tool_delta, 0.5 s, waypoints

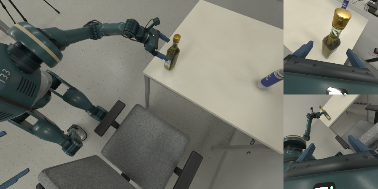R -368 384 -11, 65 45 62, 48 39 -79, 110. L 108 551 479, 82 57 -8, -9 -1 -100, 110. Camera 1427, -4 92 38, 100 4 0

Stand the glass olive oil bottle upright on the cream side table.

R501500500 L510499408500500500500
